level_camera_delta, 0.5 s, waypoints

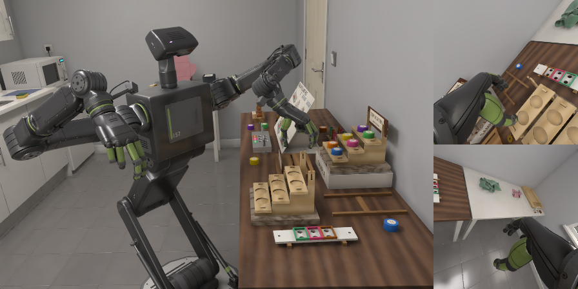R -231 337 778, 0 100 0, 68 0 -74, 67, tips 15 6 124, 24 88 126, 6 88 126, -10 40 66, -21 39 59. L 239 433 1114, 6 100 -1, -92 5 40, 67, tips 15 -6 124, 24 -88 126, 6 -88 125, -10 -40 65, -21 -40 59. Base. Camera 671, -3 35 94, 100 7 0

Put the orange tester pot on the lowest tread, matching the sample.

R500500500500500500499t500499500m500500500r500500499l500500499 L534412523502547490500t500500500i500500500m500500500r500500500l499500500 B500500500
